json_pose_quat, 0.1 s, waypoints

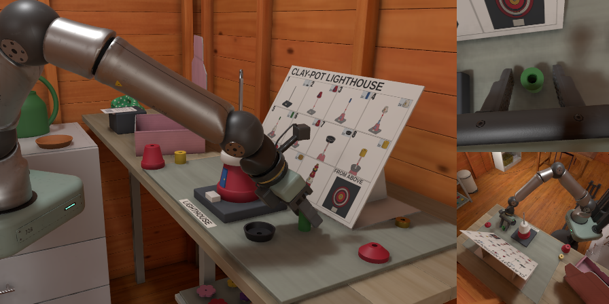R 731 60 40, 46 45 -77, 71 -71 0, 46. Base. Camera 838 -707 392, -31 91 -29, 95 33 1
{"arm": {"position": [0.731, 0.060, 0.040], "rotation": [0.129, -0.868, -0.360, -0.316], "gripper": 0.046}, "base": [0.000, 0.000, 0.000]}

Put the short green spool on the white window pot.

{"arm": {"position": [0.731, 0.059, 0.041], "gripper": 0.007}}
